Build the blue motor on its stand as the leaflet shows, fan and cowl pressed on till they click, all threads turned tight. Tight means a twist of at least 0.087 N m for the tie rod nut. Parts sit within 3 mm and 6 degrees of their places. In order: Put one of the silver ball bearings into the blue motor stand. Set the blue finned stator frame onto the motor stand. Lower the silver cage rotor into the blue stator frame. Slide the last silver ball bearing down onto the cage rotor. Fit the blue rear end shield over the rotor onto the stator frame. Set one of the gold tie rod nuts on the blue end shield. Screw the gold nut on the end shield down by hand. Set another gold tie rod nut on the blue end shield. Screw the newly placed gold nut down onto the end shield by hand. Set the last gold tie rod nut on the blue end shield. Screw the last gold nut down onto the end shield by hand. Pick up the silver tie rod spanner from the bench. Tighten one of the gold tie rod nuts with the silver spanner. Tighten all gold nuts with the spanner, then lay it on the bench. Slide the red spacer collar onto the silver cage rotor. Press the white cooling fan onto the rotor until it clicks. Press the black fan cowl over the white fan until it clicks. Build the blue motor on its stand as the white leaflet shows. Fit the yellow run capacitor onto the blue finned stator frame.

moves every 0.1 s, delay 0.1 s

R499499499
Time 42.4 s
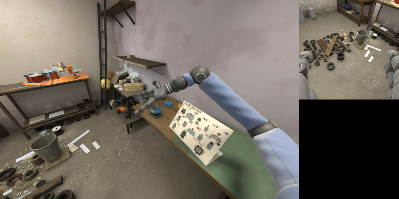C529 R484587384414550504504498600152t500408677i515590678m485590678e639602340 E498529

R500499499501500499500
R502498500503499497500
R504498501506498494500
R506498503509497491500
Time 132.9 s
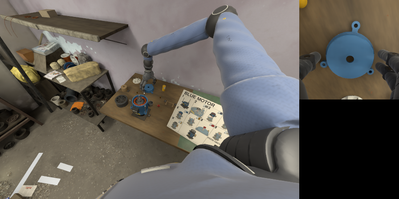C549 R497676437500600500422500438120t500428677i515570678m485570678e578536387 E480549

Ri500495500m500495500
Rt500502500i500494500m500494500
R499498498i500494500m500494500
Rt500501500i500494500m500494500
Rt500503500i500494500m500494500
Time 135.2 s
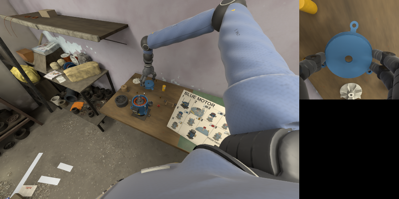C549 R496658434500600501422500437094t500439677i515556678m485555678e582526384 E480549

R492458463
R490462458
R489466456e505482493
R490467455e504481493
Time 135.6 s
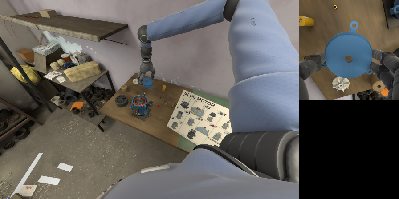C549 R492642417500600501422500437094t500439677i515556678m485555678e587516380 E480549

R489466455e503482493
R489466454499499500500e502483493
R490467454e501483493
R489466455e500482493
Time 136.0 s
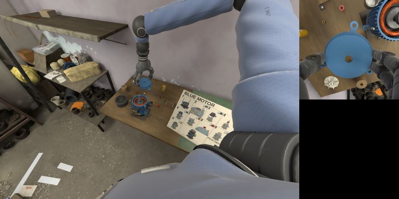C549 R488628398500600501423500437094t500439677i515556678m485555678e589507377 E480549

R489467454e498483493
R489467454e496479491
R488469453499499499500e491466486
R488474454e489468487
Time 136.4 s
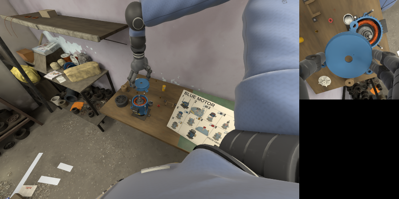C549 R483614378500600501423501436094t500439677i515556678m485555678e586495372 E480549

R490494461e491488497
R493515472e492506506
R497522486e494513509
R499517495e500513508
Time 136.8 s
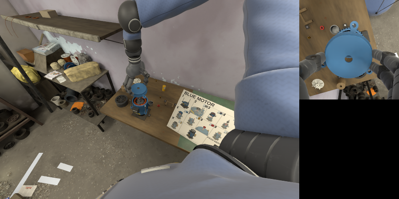C549 R481618367501600501423501436094t500439677i515556678m485555678e581493373 E480549

R499507498e502508504
Re502503501
hold
hold
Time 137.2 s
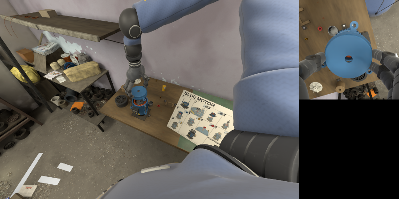C549 R481620366500600500423501436094t500439677i515556678m485555678e581495373 E480549

R500505497500500501500
R501512497
R501517498
R500518498
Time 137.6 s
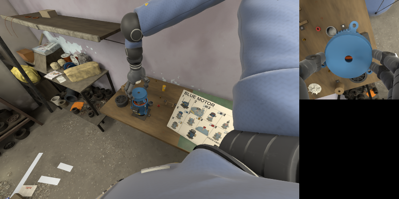C549 R481625366500600500423500436094t500439677i515556678m485555678e581499375 E480549

R500515498e498510505
R500510498
R499504498
hold
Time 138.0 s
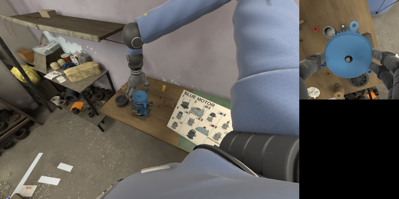C549 R481631366500600500423500436094t500439677i515556678m485555678e580502377 E480549

hold
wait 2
R500500499
R500502499
R500503498
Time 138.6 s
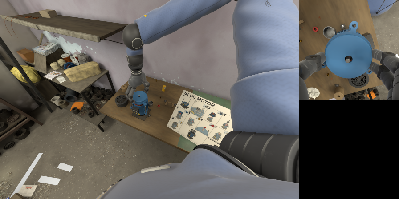C549 R481632366500600500423500436094t500439677i515556678m485555678e580502377 E480549

R499503498
R499503498
R499503499
R499504498
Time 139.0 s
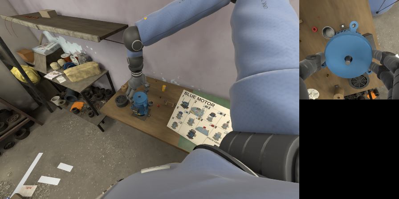C549 R481634366500600500423500436094t500439676i515556678m485555678e579504378 E480549

R500504498
R500504498
R499504498
R499503498
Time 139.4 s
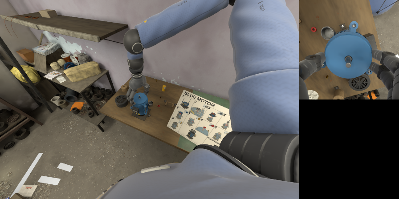C549 R481637366500600500423500436094t500439676i515555678m485555678e579506379 E480549

R499501498
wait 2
R500502498
R500504498
R500505498
R500507498
